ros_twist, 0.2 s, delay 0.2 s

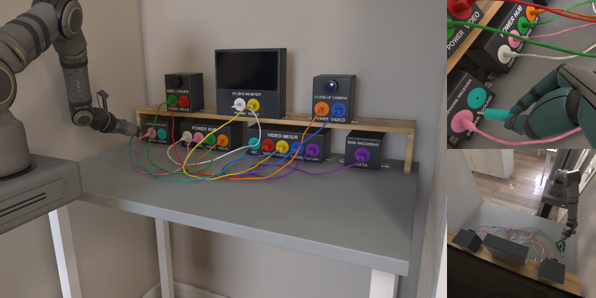R 620 157 82, 83 43 -35, 29 -88 -38, 0, tips 13 32 104, 13 48 106, 5 37 54. Base. Camera -312 -693 363, 84 46 -28, 48 -88 -3

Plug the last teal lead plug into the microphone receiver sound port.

twist: {linear: {x: 0.117, y: -0.015, z: -0.066}, angular: {x: 0.05, y: 0.31, z: -0.32}}
gripper: {position: 0.000}
thumb: {thumb_x: 0.000, thumb_y: 0.000, thumb_z: 0.000}
index: {index_x: 0.000, index_y: 0.000, index_z: 0.000}
middle: {middle_x: 0.000, middle_y: 0.000, middle_z: 0.000}
cmd_vel: {linear: {x: 0.000, y: 0.000}, angular: {z: 0.00}}
